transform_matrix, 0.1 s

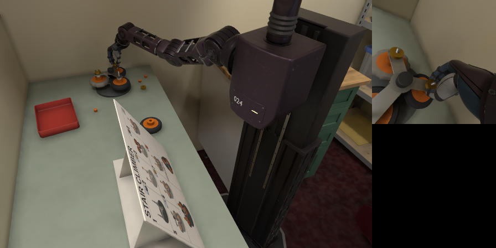R 164 -778 102, 0 1 -100, 29 -96 -1, 18, tips 14 25 104, 20 56 106, 4 54 105, -8 34 50, -18 34 45. Base. Camera 629 372 746, -47 -60 -65, -80 60 2
matrix: 0.959 0.285 -0.001 0.164 0.285 -0.958 0.008 -0.778 0.001 -0.008 -1.000 0.102; gripper: 0.018; thumb: 0.014 0.025 0.104; index: 0.020 0.056 0.106; middle: 0.004 0.054 0.105; ring: -0.008 0.034 0.050; little: -0.018 0.034 0.045
base: 0.000 0.000 0.000

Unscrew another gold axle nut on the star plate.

matrix: 0.774 0.633 0.001 0.165 0.633 -0.774 0.008 -0.779 0.006 -0.006 -1.000 0.103; gripper: 0.003; thumb: 0.015 0.036 0.101; index: 0.019 0.049 0.104; middle: 0.004 0.050 0.103
